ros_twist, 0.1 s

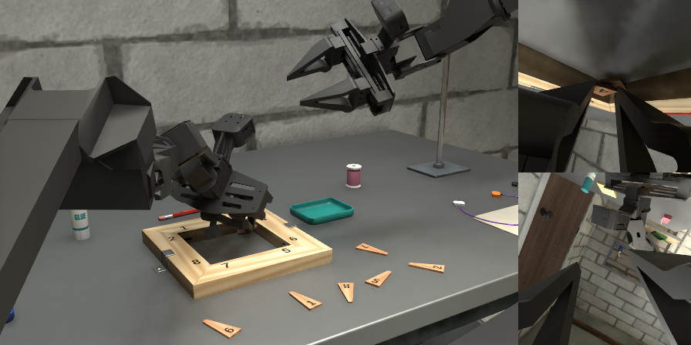R 510 -119 225, 38 89 -25, -75 13 -65, 45. L 562 -53 23, 25 -67 -70, 94 34 1, 19. Camera -74 403 333, 76 -58 -28, -61 -79 -2

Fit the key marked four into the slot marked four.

right_twist: {linear: {x: 0.000, y: 0.000, z: 0.000}, angular: {x: 0.00, y: 0.00, z: 0.00}}
right_gripper: {position: 0.045}
left_twist: {linear: {x: 0.000, y: 0.000, z: 0.000}, angular: {x: 0.00, y: 0.00, z: 0.00}}
left_gripper: {position: 0.034}
